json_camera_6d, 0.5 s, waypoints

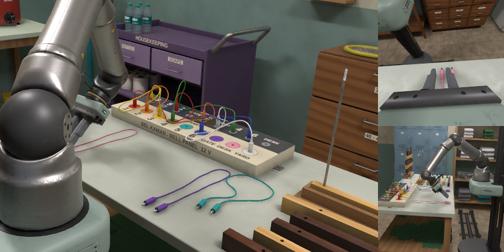R -328 33 1265, -51 82 -27, -76 -27 59, 24. Camera 573, 6 -93 -37
{"arm": {"position": [-0.328, 0.033, 1.265], "rotation": [-0.410, -0.510, -0.756, -0.756, -0.273, 0.595], "gripper": 0.024}}

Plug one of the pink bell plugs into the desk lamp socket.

{"arm": {"position": [-0.332, 0.067, 1.279], "rotation": [-0.410, -0.523, -0.747, -0.744, -0.281, 0.606], "gripper": 0.024}}
